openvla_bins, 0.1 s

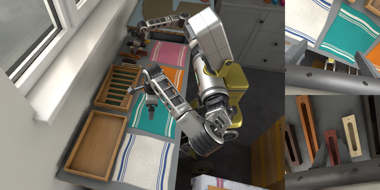R -53 -335 1414, -25 54 80, 26 -76 60, 24. L 38 51 860, 0 62 78, 0 -78 62, 110. Base. Camera 931, 0 -62 -78

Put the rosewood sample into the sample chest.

127 122 119 128 128 128 0 128 128 128 128 128 128 255 128 128 128
